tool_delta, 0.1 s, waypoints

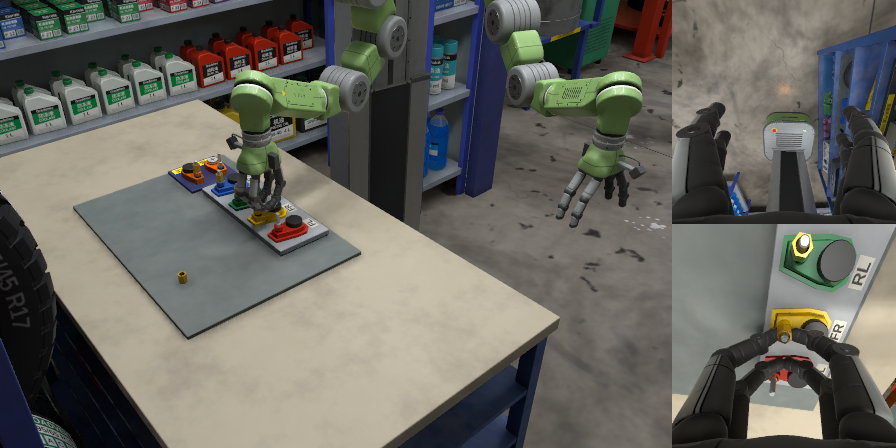R -169 748 1205, 0 100 0, 63 0 78, 10, tips 18 -12 146, 18 14 146, -18 5 143, -18 -6 143. L 533 749 1176, 0 100 0, -86 0 -51, 126, tips 18 74 147, 18 -74 147, -18 -74 147, -18 74 147. Base. Camera 826, -1 55 83, 100 1 0

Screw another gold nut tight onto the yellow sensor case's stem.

R505489501500500586490t500513494i500483493m500489495r500510495 L500499500500500500500 B500500500
